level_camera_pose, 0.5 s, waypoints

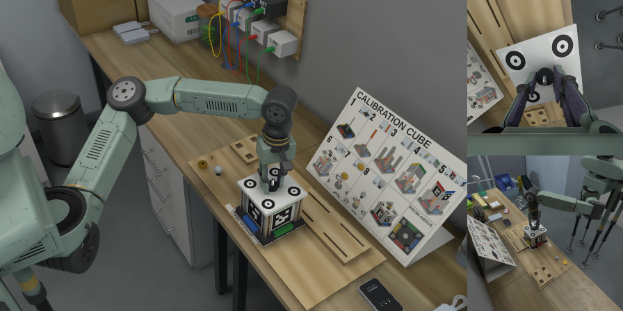R 107 822 782, 0 100 0, -96 0 -27, 30. Base. Camera 985, 1 68 73, 100 -1 0
R527705446500600500404500473030 B500500500

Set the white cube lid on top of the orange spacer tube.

R527708446500600500404500474020
